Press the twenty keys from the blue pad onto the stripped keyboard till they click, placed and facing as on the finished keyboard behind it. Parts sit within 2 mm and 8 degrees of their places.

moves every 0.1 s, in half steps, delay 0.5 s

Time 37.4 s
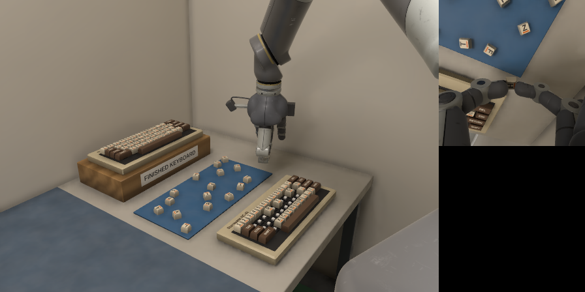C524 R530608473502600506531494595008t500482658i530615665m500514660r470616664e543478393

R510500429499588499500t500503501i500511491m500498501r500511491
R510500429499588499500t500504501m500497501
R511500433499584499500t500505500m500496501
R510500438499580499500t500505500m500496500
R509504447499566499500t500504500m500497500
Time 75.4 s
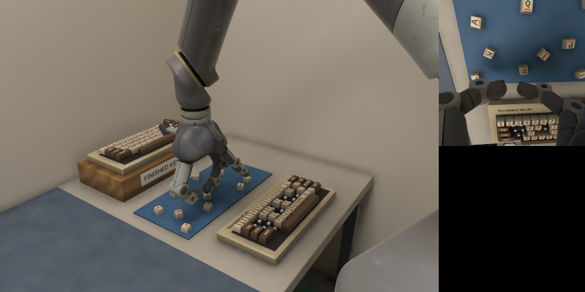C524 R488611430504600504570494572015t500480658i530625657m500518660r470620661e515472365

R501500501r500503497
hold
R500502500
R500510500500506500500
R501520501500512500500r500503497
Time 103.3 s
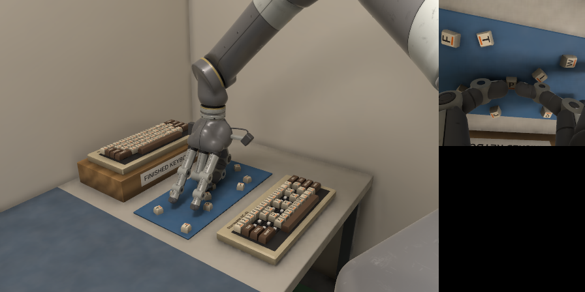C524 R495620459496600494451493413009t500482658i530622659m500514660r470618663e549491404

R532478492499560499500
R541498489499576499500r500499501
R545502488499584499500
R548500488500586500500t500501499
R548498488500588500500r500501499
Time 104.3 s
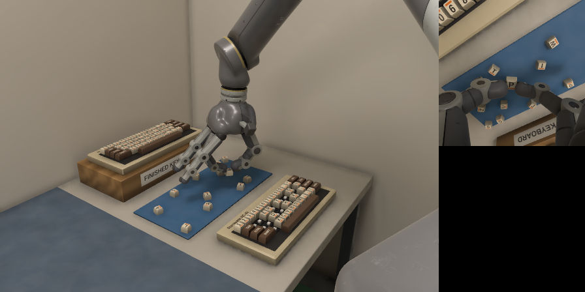C524 R507608456494600499403494475009t500482658i530618663m500514660r470619662e552475394

R548500488500590500500
R548500488499590499500r500501499
R545500488499588499500
R545500488500588500500
R545500488501588499500
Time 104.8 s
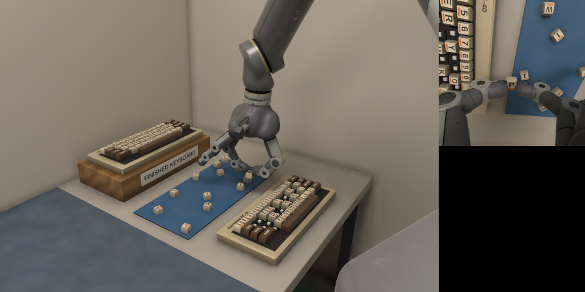C524 R520608453495600503418494558009t500482658i530618663m500515660r470619662e550469386

R544500489499586499500
R539500491499580499500
R534504491500566500500e472506492
R525510494501546499500e476508499
R514512497500526497500
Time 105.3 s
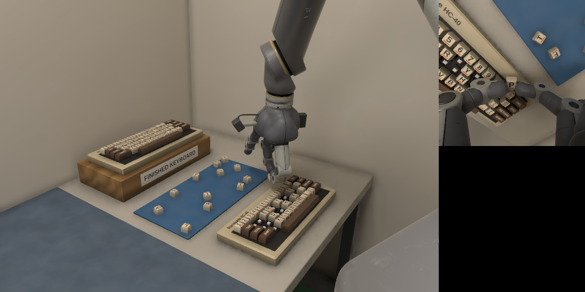C524 R533608450499600506491494599009t500482658i530618663m500515660r470617664e545465381

hold
R500502500
hold
R500500500500500500500
R500506500
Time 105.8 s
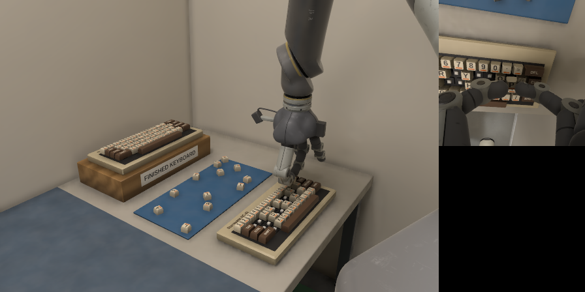C524 R543610447503600505558494581009t500482658i530618663m500515660r470617664e538466379

R500516497
R501520496
R500516497
R500510500
hold
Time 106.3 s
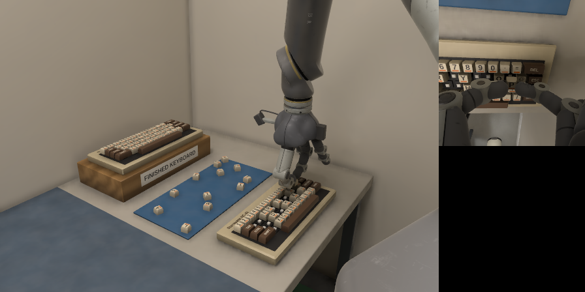C524 R544610447504600505560494580009t500482658i530618663m500515660r470617664e537467379

hold
Rr500502498
Rm500499500r500501500
R501498501t500499500m500501500
R501494501r500501499
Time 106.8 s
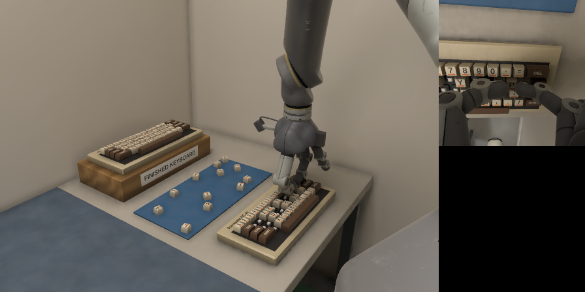C524 R544614446504600505560494580009t500483657i530618663m500515660r470617664e537468381

R501492501i500501499m500502500r500502498
Ri500504497r500505496
Rt500500501i500505495r500506495
Ri500505496r500506495
Ri500502498
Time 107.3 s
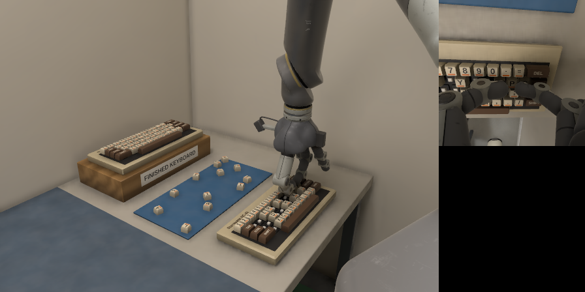C524 R544614446504600505560494580009t500483657i530618663m500514660r470616664e537468381

Rt500505500i500504496m500495500
Rr500501499
Rt500505500m500495500r500501499
Rt500504500m500495500
Rt500504500m500495500
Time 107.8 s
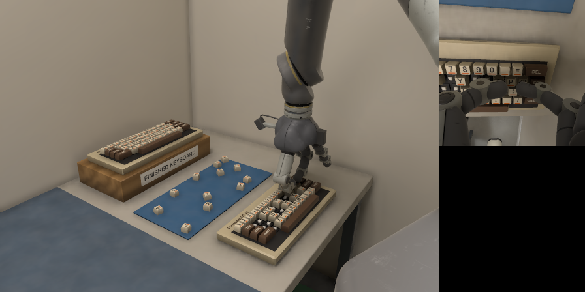C524 R544613447504600505560494580012t500482658i530621661m500516660r470622659e537468380

Rt500504500
R500504500t500500499i500504496m500498499r500499500
R500514500t500500499i500503497m500498499r500498502
R500524500r500497502
R500532500i500503497r500497502
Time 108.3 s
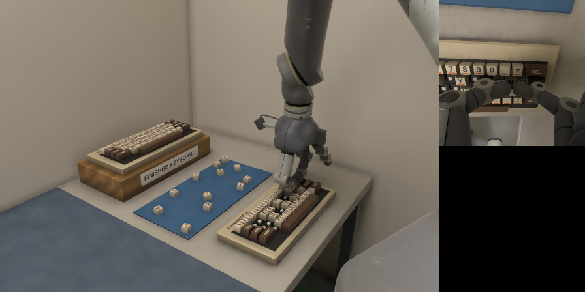C524 R544613447504600505560494580001t500487658i530620661m500511660r470625657e537468380

R500536500r500497502
R500534500i500504497
Rm500498502
hold
hold
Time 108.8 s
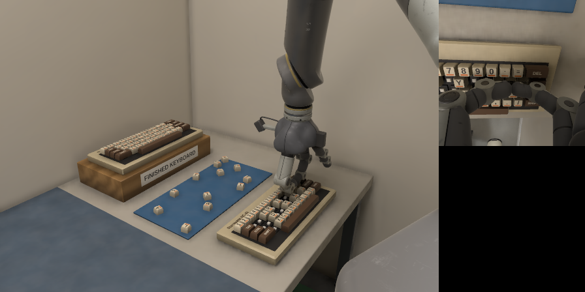C524 R544614447504600505560494580000t500488656i530619662m500508659r470623658e537469381

R500498500t500499504m500499503
R497466503t500496504i500503497m500503503r500502499
R485458519500506500500t500493502i500504496m500508501r500504497
R470468537500512500500t500492501i500505496m500509500
R450490566500518500500r500502498
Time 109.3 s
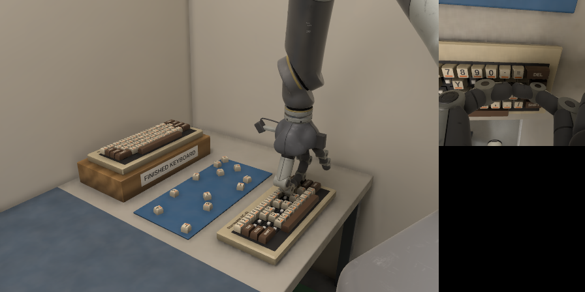C524 R544615447503600505560494580000t500489654i530620661m500508657r470620660e537469382

R435500588500522500500t500497500
R430500591500524500500i500501499
R430498591501524499500
R428500592501524499500
R430504591501524501500
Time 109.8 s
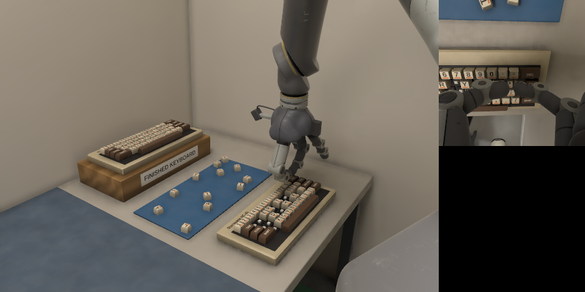C524 R541608451503600505563494577009t500483658i530621660m500515660r470624658e536468379

R437516583501522501500
R445528575501518501500
R450534566503516503500
R459532557504514501500
R471524542503512500500
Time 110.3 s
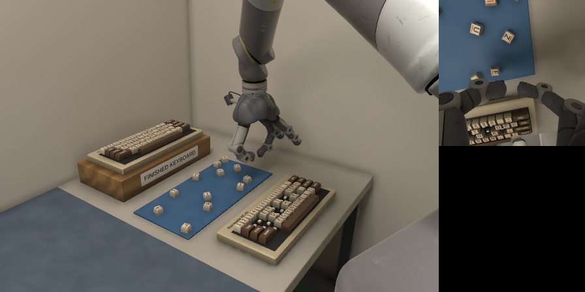C524 R522608475506600503579494561015t500480657i530625657m500518660r470625657e524487390

R485512522
hold
hold
hold
R500510500
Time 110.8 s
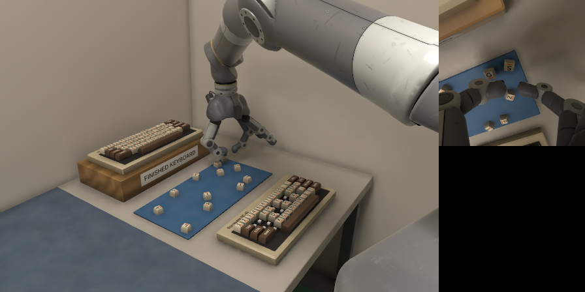C524 R506616496506600502589494544015t500480658i530625657m500518660r470625657e523519404

R500520500
R500518500
R500510500
hold
hold
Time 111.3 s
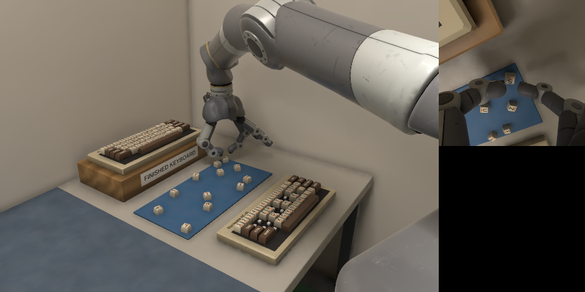C524 R505616497506600502590494543015t500480658i530625657m500518660r470625657e524519404

R500500500
hold
Rt500504500m500496500
Rt500505500m500495500
Rt500505500m500495500
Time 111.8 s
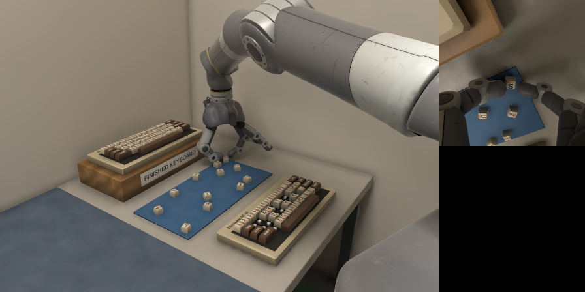C524 R505620497506600502590494543015t500480658i530625657m500518660r470625657e524521404

Rt500504500m500495500
Rt500499500i500499501m500498499r500499501
Ri500496503m500498498r500496503
Rt500499499r500495504
R500498500t500501499i500496503m500497498r500495504
R500490500i500497503m500498499
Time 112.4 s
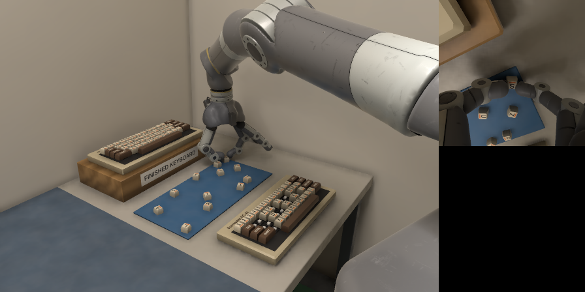C524 R505620497506600502590494543009t500483658i530625657m500515661r470625657e524521404

R500476500r500498502
R501464499500496500500r500498502
R503454489500486500500i500499500
R505448477500472500500i500501499
R509464459500450500500i500501499m500498500
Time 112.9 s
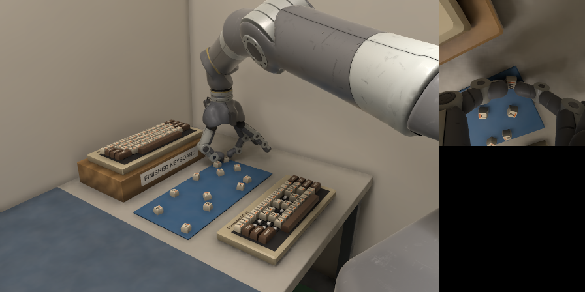C524 R505619497506600502590494543009t500482658i530620660m500514660r470620661e524521404

R516486443500430500500i500499501
R517500433500418500500
R518500429499414499500
R518500426499412499500
R520500427499410499500
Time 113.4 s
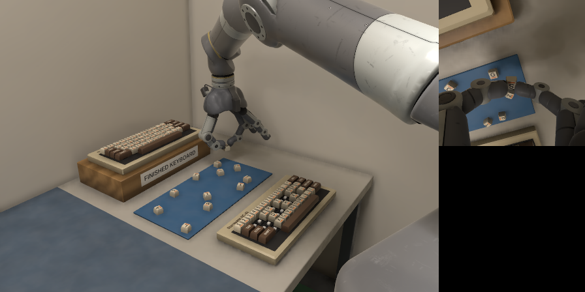C524 R506608494505600504582494557009t500482658i530619662m500514660r470618663e523510401

R520498427497410500500
R518498426497412500500
R518500429499412499500
R518500429499410499500
R518500429497412500500
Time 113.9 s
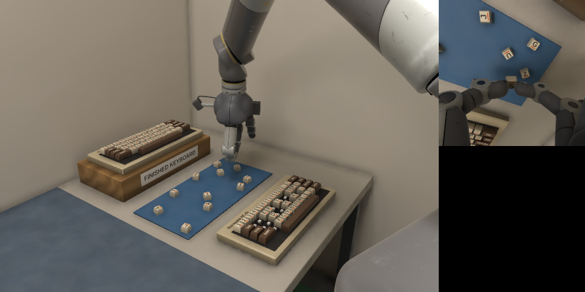C524 R510608475501600507515493599009t500482658i530617663m500514661r470617663e527486391

R520500427499412501500
R518500429499412501500
R518500429499410499500
R518500429499410499500
R518500429499412499500
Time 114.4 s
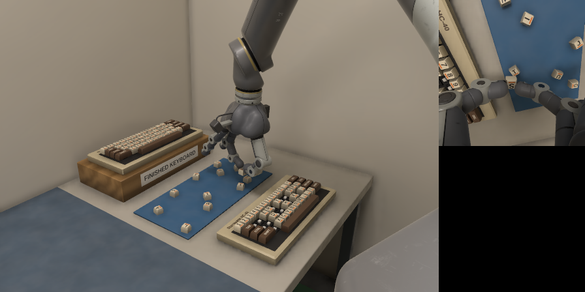C524 R515608455496600505434494574009t500482658i530617663m500514661r470617663e541471386

R518500429499412499500
R517500430497412500500
R517500433499416501500
R514502439500426500500
R510508455499444499500
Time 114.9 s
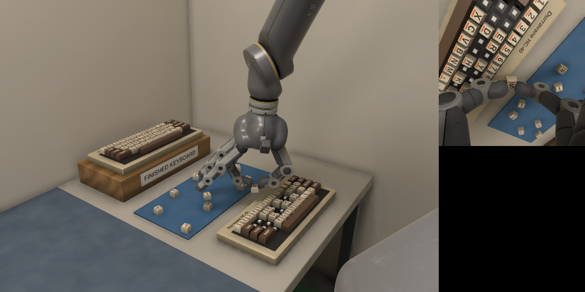C524 R521608433494600500401494489009t500482658i530617663m500514661r470617663e557461380

R506512470497464500500
R503510486497482500500
hold
hold
hold
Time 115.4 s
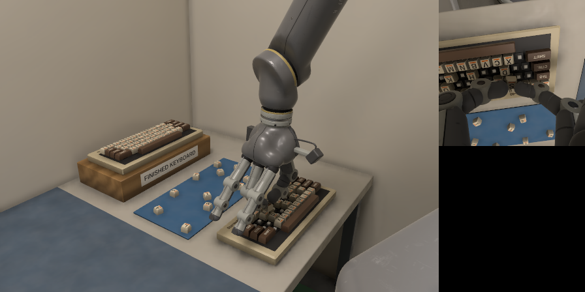C524 R525608416496600496431494428009t500482658i530617663m500514661r470617663e564458377

R500512503
R499524504
R499522504
R499512501
hold
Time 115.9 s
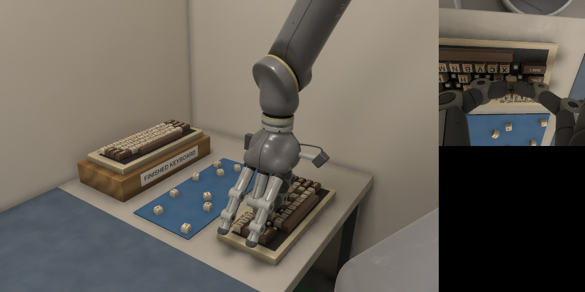C524 R525610414496600495440493420009t500482658i530617663m500514661r470617663e565458378

hold
R500502500t500501500m500499499
Rt500499500m500499500
R499498499t500498500m500502500
R499494499
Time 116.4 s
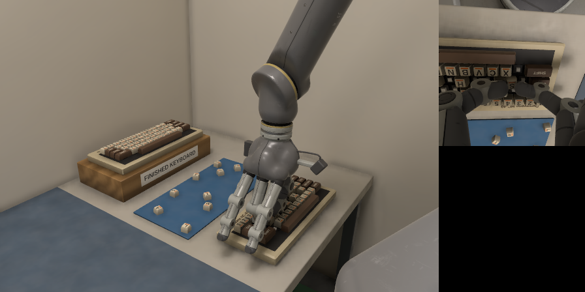C524 R525614414496600494440493420009t500483658i530617663m500514661r470617663e563461381

R499492499t500499500i500501499m500503500r500501499
Ri500504496r500504497
Ri500506495m500500499r500506496
Ri500506495r500505496
Rr500503497
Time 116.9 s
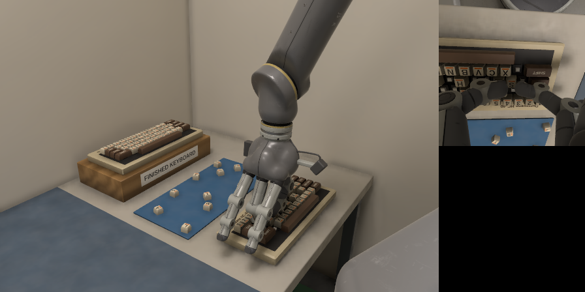C524 R525614414496600495440493420010t500482657i530617663m500515661r470617663e563460381

Rt500505501i500502498m500495500
hold
Rm500495500
Rt500504500m500495500
Rt500504500m500495500
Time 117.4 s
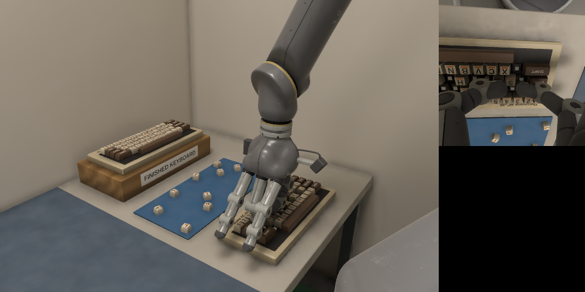C524 R525613414496600495440493420012t500481657i530623658m500516660r470622659e564460380

Rt500504500m500496500
R500504500t500500499m500499499
R500514500t500500499i500498502m500498499r500503497
R500524500t500501499i500497503
R500532500i500497503r500503498
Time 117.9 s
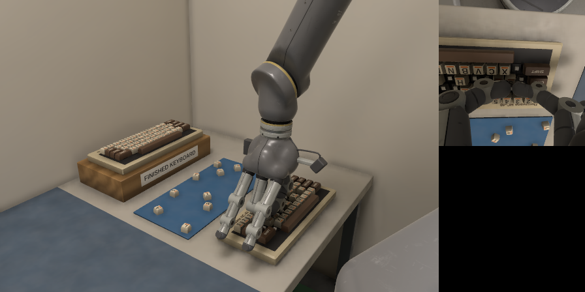C524 R525613414496600494440493420000t500486658i530624657m500510660r470620661e564460380

R501536499500500500500
Rt500499503i500498501
Rr500501499
Ri500499501r500499501
Rr500498502
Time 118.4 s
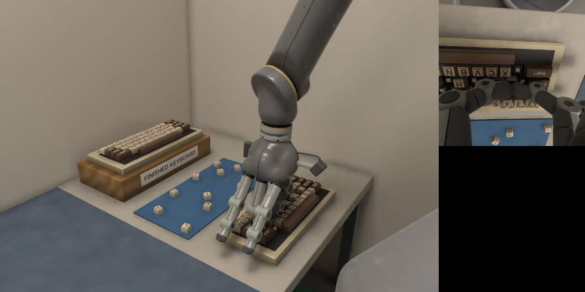C524 R525615414496600495440494420000t500489655i530623659m500508658r470619662e563461381

R500512497i500501500m500498503r500498501
R500480497t500495504i500501499m500503503r500501499e504488482
R490462510499498501500t500492503i500503497m500508502r500504496
R475462532500492500500t500492501i500504497m500509500r500505496
R459480560500486500500r500505496
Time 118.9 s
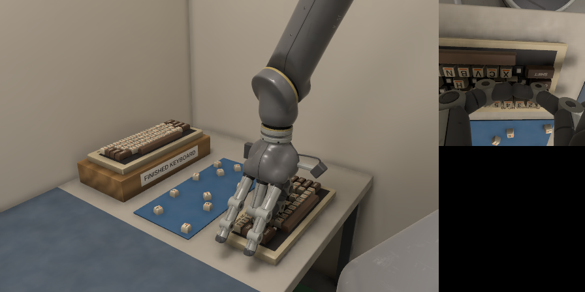C524 R525615414496600496440495420000t500489654i530621660m500509657r470622659e562461382

R440496589500480500500r500505496
R430500602499478499500
R429500603500476500500
R429500603501476501500
R427500605501476501500
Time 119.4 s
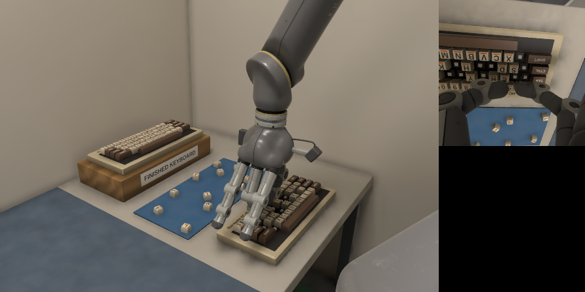C524 R521608419496600495444494418011t500482658i530622659m500516660r470621660e563459379

R429510603501478501500
R433526596503480500500
R441536587503480500500
R451536572504484501500
R464528552504490501500
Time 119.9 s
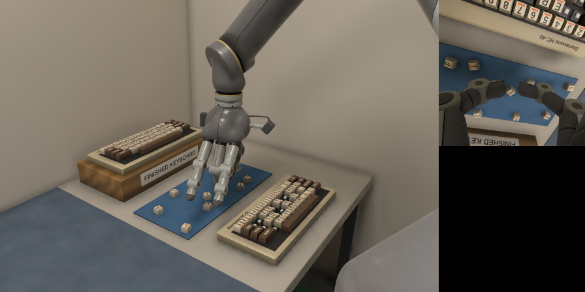C524 R502608447498600493463493407015t500480658i530625657m500518660r470625657e556474394

R484514526
R496502507501498501500
hold
hold
R500510500
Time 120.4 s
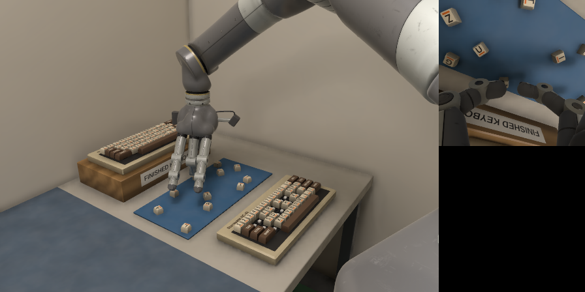C524 R486616470499600493480493402015t500480658i530625657m500518660r470625657e543499406

R500520500
R500518500
R500510500
hold
hold
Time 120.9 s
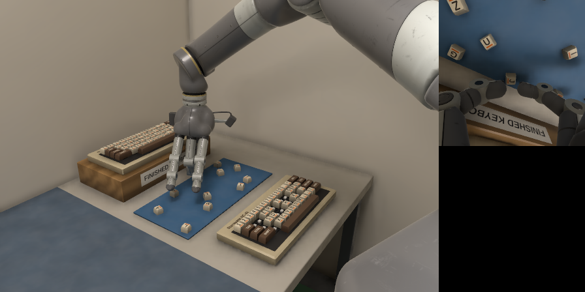C524 R485617472499600494482493402015t500480658i530625657m500518660r470625657e541504408

hold
Rt500506500m500495500
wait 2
Rt500501500m500499500
Rt500500499i500498502m500498499r500498502
Ri500496504r500496503
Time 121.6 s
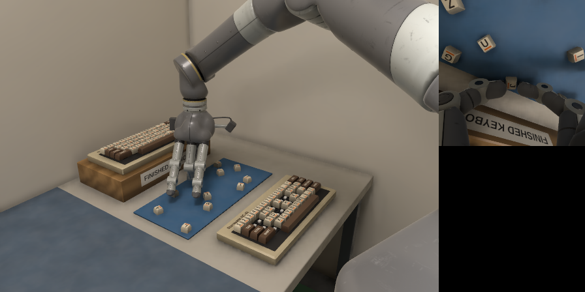C524 R485620472499600494482493402015t500480658i530625657m500518660r470625657e541506408

R499500499i500495505
R500496500r500497502
R500484500i500499501r500497503
R500470500
R507458496500508500500
R517448488500518500500r500500499
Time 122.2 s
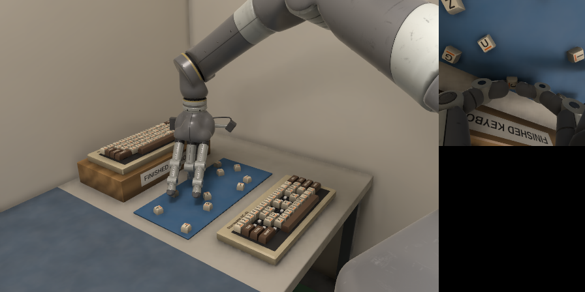C524 R485620472499600494482493402009t500483658i530624658m500515660r470623658e541506408

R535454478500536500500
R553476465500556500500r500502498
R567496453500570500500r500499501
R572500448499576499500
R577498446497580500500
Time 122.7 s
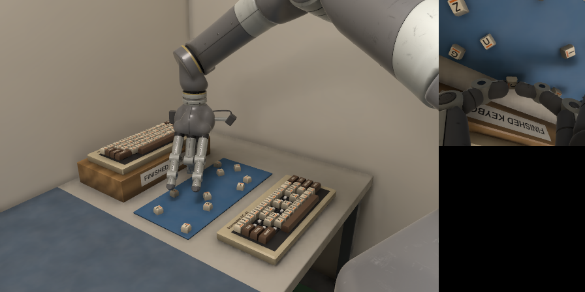C524 R485614472499600494480494402009t500483658i530621660m500515660r470619662e542501407

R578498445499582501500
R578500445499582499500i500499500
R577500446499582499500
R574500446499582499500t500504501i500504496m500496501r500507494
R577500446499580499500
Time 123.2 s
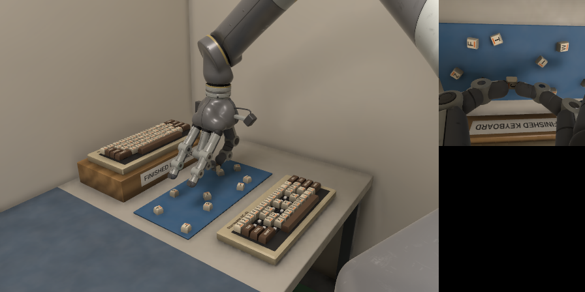C524 R500608461496600496432494427009t500483658i530621660m500515660r470618662e551483399

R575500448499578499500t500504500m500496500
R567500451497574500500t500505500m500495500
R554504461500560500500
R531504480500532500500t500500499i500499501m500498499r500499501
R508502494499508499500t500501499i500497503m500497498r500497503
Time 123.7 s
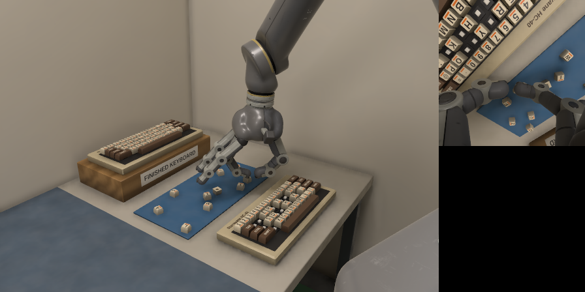C524 R521608446494600500400494498006t500484657i530620660m500513660r470619662e557467387

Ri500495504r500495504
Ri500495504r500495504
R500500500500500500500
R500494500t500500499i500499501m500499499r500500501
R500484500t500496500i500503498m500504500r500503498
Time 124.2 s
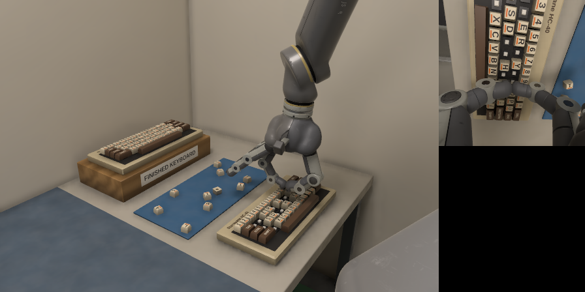C524 R537609435494600504416493554000t500488659i530624657m500509661r470624657e559459378

R489480503506502497500t500492500i500505496m500509500r500505496
R471482511513508493500t500492500i500505496m500510500r500505496
R451488519518512490500m500507500
R443494525524514487500e430504475
R438500527527514487500e423510476
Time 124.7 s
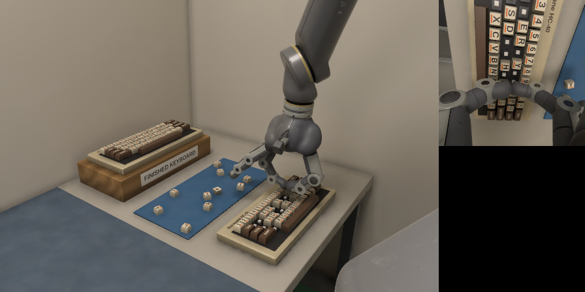C524 R537608435495600503416494554000t500488658i530619662m500508660r470619662e559459378

R437500525525514485500e412518474
R437502525524514484500e405524472
R434502528525514483500e405532472
R427502533529516478500e398546471
R417502537532518475500e383564466
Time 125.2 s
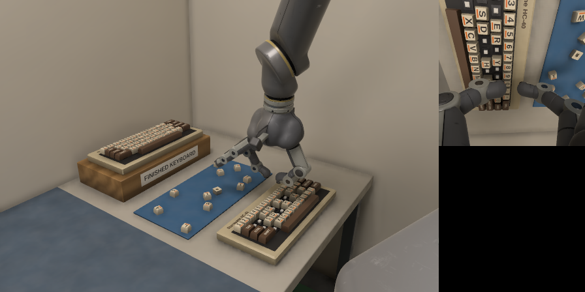C524 R528604439502599516420492560015t500480658i530625657m500518660r470624657e548458372

R421502533528514477500e393568467
R441502524521510481500e419560475
R471518513514506488500e445550488
R490540504
R499550501
